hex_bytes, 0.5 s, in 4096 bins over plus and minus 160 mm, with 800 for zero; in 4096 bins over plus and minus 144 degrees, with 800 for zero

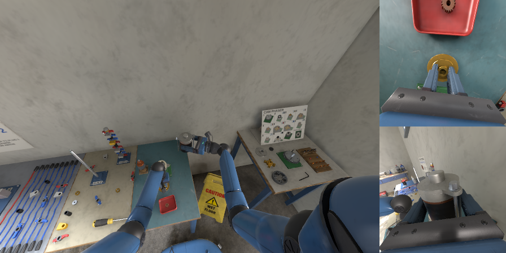R -25 631 507, -94 9 33, 33 0 95, 75. L -176 914 368, 0 100 0, -98 0 -19, 25. Base. Camera 939, 0 70 71, 100 0 0

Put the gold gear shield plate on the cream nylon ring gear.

8008008008008008004E87F07FF684800800800FF4800800800
